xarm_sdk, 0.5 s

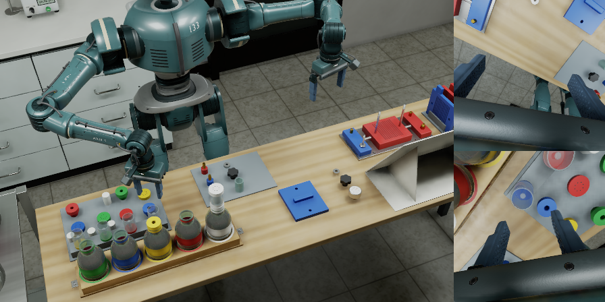R 449 -207 956, 1 0 -100, -55 -83 -1, 56. L 371 420 1119, 1 0 -100, 29 -96 1, 110. Base. Camera 1576 -302 2169, -69 22 -69, 33 94 -3
right.set_servo_cartesian([449.5, -207.4, 955.5, -179.6, -0.3, -33.6])
right.set_gripper_position(433)
left.set_servo_cartesian([371.1, 420.1, 1118.9, 179.6, -0.4, 17.0])
left.set_gripper_position(850)
base.move(0.0, 0.0, 0.0)

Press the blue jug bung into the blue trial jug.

right.set_servo_cartesian([405.8, -215.4, 866.0, -179.6, 0.0, -33.5])
left.set_servo_cartesian([371.4, 420.0, 1119.1, 179.7, -0.4, 17.0])
